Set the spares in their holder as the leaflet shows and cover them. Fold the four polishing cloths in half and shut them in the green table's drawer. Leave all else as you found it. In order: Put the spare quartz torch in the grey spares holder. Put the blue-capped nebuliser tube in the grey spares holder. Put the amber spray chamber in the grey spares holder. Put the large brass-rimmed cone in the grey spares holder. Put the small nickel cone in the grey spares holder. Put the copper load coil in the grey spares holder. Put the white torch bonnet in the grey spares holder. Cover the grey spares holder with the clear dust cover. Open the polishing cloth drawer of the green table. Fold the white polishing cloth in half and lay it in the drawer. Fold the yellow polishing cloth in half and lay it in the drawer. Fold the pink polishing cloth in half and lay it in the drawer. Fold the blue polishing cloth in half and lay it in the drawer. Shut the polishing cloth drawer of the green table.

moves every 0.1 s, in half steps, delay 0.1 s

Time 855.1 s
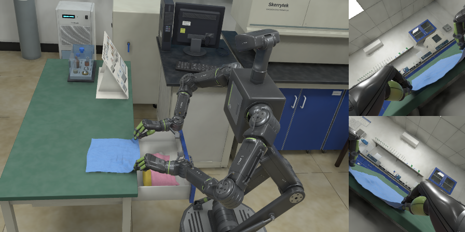C533 R475766608427564476439423480000t514543625i521550626m507548626r490541557l478541551e542731695 L482770552424564508564577493000t513457624i521450625m505453625r490459558l479459552e571732485

Lr499499499l500499499
L503496499
R502494501 L503492499499500497500r500498499
R502488501501500498500 L502488501
R500482500500500496500 L502482501500498496500
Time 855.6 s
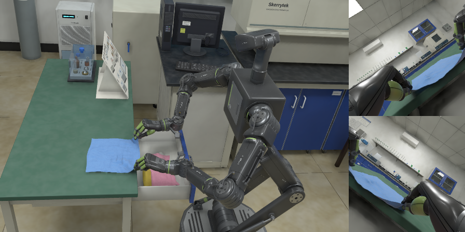C533 R475766608427565476439424480000t514543625i521550626m507548626r490543556l478542551e542731695 L482769552424565507565576493000t513457624i521450625m505453625r490458556l478458551e571732484

R500476500501500494500 L502476501500498493500
R501472503502500492500 L499472502498498492500
R501470503504502493500 L501470503498500492500
R502470501504502493500 L502470501501500491500
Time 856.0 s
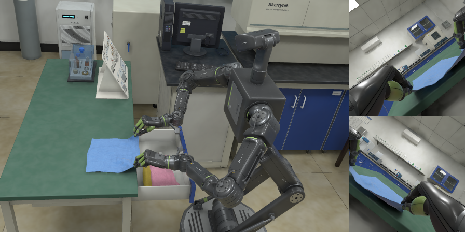C533 R475761608431569477435427479000t514543625i521550626m507548626r490543556l478542551e541728697 L482765552428569506568573494000t513457624i521450625m505453625r490457556l478458551e570729483

R502470501502500492500 L502470501501498491500
R502470501502500492500 L501470503498498492500e487478495
R499470502502502492500 L501470503498500492500e487476495
R502474501502502492500 L502474501500500493500e489478496
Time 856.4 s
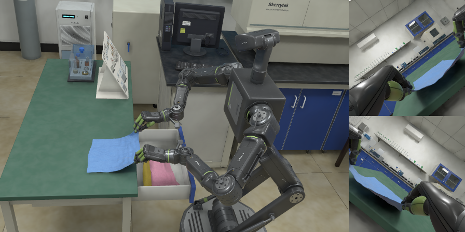C533 R475755608435573479430432478000t514543625i521550626m507548626r490543556l478542551e540724698 L482759552432573505573568494000t513457624i521450626m505453625r490457556l478458551e568725482

R502478501501502494500 L503478502500498493500
R502482501502500497500 L502482501
R502488501502500497500 L502486501499500497500
hold
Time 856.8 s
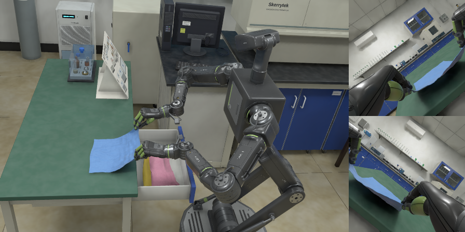C533 R475751609438576481427435477000t514543625i521550626m507548626r490543556l478542551e538721698 L482755553436576504576565494000t513457624i521450626m505453625r490457556l478458551e566721481

R503496499
hold
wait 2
R500492500501500498500 L502492501501500498500
R500486500502500497500e491484499 L502486501500500496500
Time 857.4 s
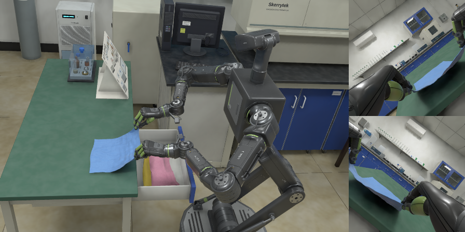C533 R476751609439577481427436478000t514543625i521550626m507548626r490543556l478542551e538721698 L482754553436577504577564494000t513457624i521450626m505453625r490457556l478458551e566721481

R502478501501502494500 L500478500500498493500
R501474503502502492500 L500472500499498490500
R501468503504502489500 L502468504500500488500
R502464501503502488500 L502464504500500488500
